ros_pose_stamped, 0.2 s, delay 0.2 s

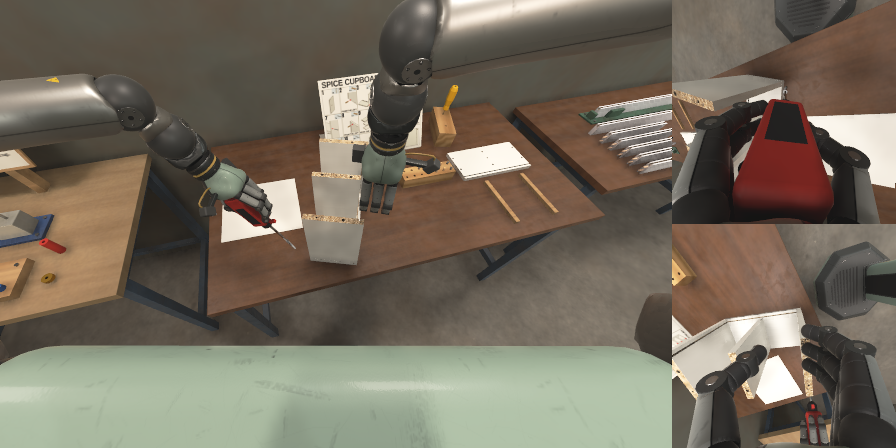R 470 -88 314, 7 -2 -100, -98 19 -7, 40, tips 0 -29 145, 23 28 146, 0 28 146, -23 28 146. L 474 195 242, -6 -42 -90, 10 90 -43, 35, tips 0 26 144, 23 -26 146, 0 -27 147, -23 12 137. Base. Head 0 57. Camera 126 1 735, 54 0 -84, 0 -100 0
right_pose: {position: {x: 0.4703, y: -0.0882, z: 0.3140}, orientation: {x: -0.637, y: 0.770, z: -0.029, w: 0.019}}
right_gripper: {position: 0.0398}
right_thumb: {thumb_x: 0.0000, thumb_y: -0.0294, thumb_z: 0.1448}
right_index: {index_x: 0.0230, index_y: 0.0280, index_z: 0.1462}
right_middle: {middle_x: 0.0000, middle_y: 0.0281, middle_z: 0.1462}
right_ring: {ring_x: -0.0230, ring_y: 0.0282, ring_z: 0.1464}
left_pose: {position: {x: 0.4744, y: 0.1952, z: 0.2420}, orientation: {x: -0.054, y: -0.974, z: 0.218, w: 0.018}}
left_gripper: {position: 0.0351}
left_thumb: {thumb_x: 0.0000, thumb_y: 0.0259, thumb_z: 0.1440}
left_index: {index_x: 0.0230, index_y: -0.0258, index_z: 0.1463}
left_middle: {middle_x: 0.0000, middle_y: -0.0269, middle_z: 0.1467}
left_ring: {ring_x: -0.0230, ring_y: 0.0118, ring_z: 0.1372}
base: {forward: 0.0000, left: 0.0000, turn_left: 0.000}
head: {pan: 0.001, tilt: 1.000}

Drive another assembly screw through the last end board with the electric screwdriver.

right_pose: {position: {x: 0.4556, y: 0.0214, z: 0.2960}, orientation: {x: -0.668, y: 0.744, z: -0.002, w: 0.006}}
right_gripper: {position: 0.0400}
right_thumb: {thumb_x: 0.0000, thumb_y: -0.0293, thumb_z: 0.1448}
right_index: {index_x: 0.0230, index_y: 0.0287, index_z: 0.1464}
right_middle: {middle_x: 0.0000, middle_y: 0.0288, middle_z: 0.1464}
right_ring: {ring_x: -0.0230, ring_y: 0.0289, ring_z: 0.1461}
left_pose: {position: {x: 0.4738, y: 0.1959, z: 0.2430}, orientation: {x: -0.054, y: -0.974, z: 0.218, w: 0.019}}
left_gripper: {position: 0.0205}
left_thumb: {thumb_x: 0.0000, thumb_y: -0.0105, thumb_z: 0.1262}
left_index: {index_x: 0.0230, index_y: 0.0009, index_z: 0.1363}
left_middle: {middle_x: 0.0000, middle_y: 0.0033, middle_z: 0.1343}
left_ring: {ring_x: -0.0230, ring_y: 0.0119, ring_z: 0.1373}
base: {forward: 0.0001, left: 0.0000, turn_left: 0.000}
